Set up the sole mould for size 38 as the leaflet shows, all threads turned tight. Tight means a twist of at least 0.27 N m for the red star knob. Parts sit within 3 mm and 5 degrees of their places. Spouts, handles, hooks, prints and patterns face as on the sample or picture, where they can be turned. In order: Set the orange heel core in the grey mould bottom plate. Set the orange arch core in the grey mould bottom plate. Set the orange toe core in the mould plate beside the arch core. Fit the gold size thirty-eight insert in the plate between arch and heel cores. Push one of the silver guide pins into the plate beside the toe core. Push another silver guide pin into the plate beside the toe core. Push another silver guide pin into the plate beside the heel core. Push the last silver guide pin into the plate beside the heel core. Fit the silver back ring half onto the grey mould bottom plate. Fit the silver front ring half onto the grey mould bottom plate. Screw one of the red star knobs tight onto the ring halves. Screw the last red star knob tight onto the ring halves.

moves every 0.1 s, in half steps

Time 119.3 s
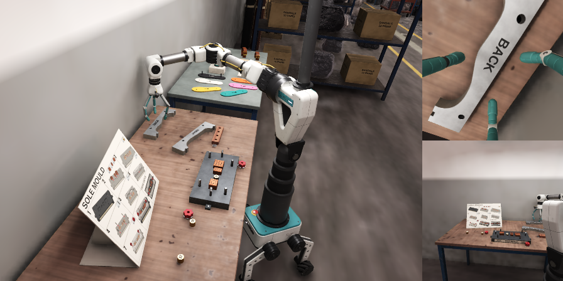C533 R431711627501600500403500524090t500448699i544526699m455526699e511626668

hold
hold
hold
hold
hold
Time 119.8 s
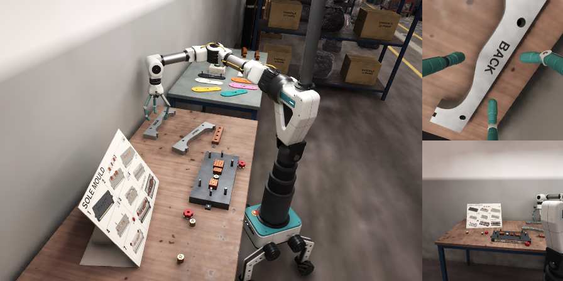C533 R432710626500600500403500525090t500448699i544526699m455526699e511626668

hold
hold
hold
hold
R503506498
R502518499
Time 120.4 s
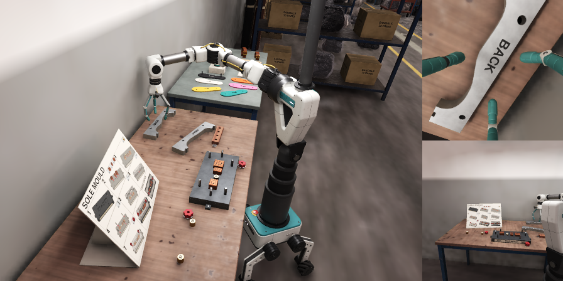C533 R432711627500600500403500525090t500448699i544526699m455526699e511626668

R502534499
R502542499
R503542498
R503534498
R503520498
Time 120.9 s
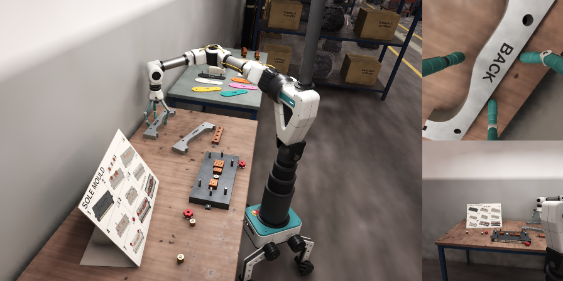C533 R432720627500600500403500525090t500448699i544526699m455526699e510629668

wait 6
R503496498
hold
hold
Rt500519500i492495500m508495500
hold
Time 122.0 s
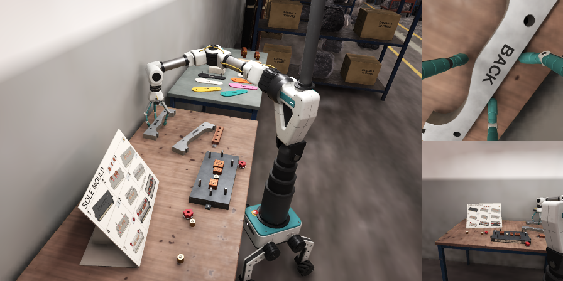C533 R432720627500600500403500525076t500460700i540523699m459523699e510630668

Rt500527495
Rt500526494i498499501
R502496499t500526493
Rt500525492i499495500m501495500
Rt500525492i499488500m502488500
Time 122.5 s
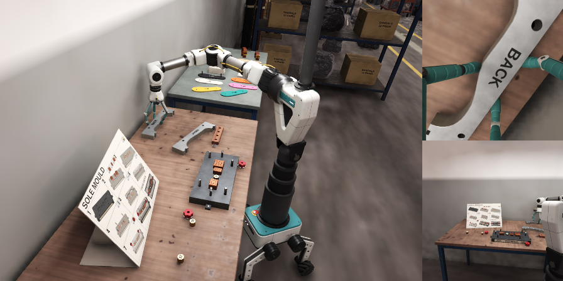C533 R432720627500600500403500525066t500476697i537529700m463528699e510630668

Rt500525491i499481499m503481499
Ri496477498m504476499
Ri493475497m507475498
Ri490473496m509474497
hold
hold
